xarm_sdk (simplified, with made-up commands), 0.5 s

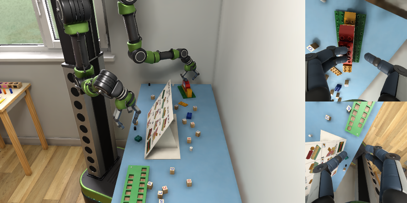R 355 -322 1037, 1 0 -100, -64 -77 -1, 43, tips 0 -31 145, 12 30 147, -12 30 147. L 377 559 834, 0 0 -100, 84 54 0, 35, tips 0 27 129, 12 -26 129, -12 -26 129. Base. Camera 843 -1070 1693, -37 77 -53, 91 41 -3
right.set_servo_cartesian([354.8, -321.9, 1037.5, -179.7, -0.2, -39.8])
right.set_gripper_position(293)
right.move_thumb(0.0, -30.9, 145.5)
right.move_index(11.5, 29.6, 146.8)
right.move_middle(-11.5, 29.6, 146.7)
left.set_servo_cartesian([376.9, 559.1, 833.6, 180.0, -0.3, 122.8])
left.set_gripper_position(239)
left.move_thumb(0.0, 26.6, 129.5)
left.move_index(11.5, -26.0, 129.4)
left.move_middle(-11.5, -26.0, 129.4)
base.move(0.0, 0.0, 0.0)

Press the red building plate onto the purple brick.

right.set_servo_cartesian([354.2, -322.9, 1037.3, -179.7, -0.1, -39.8])
right.set_gripper_position(298)
right.move_thumb(0.0, -31.1, 145.5)
right.move_index(11.5, 30.5, 147.0)
right.move_middle(-11.5, 30.5, 147.0)
left.set_servo_cartesian([376.8, 557.9, 819.3, 179.9, -0.3, 122.8])
left.set_gripper_position(237)
left.move_thumb(0.0, 25.8, 129.2)
left.move_index(11.5, -25.5, 131.5)
left.move_middle(-11.5, -25.5, 131.3)
base.move(0.0, 0.1, 0.0)
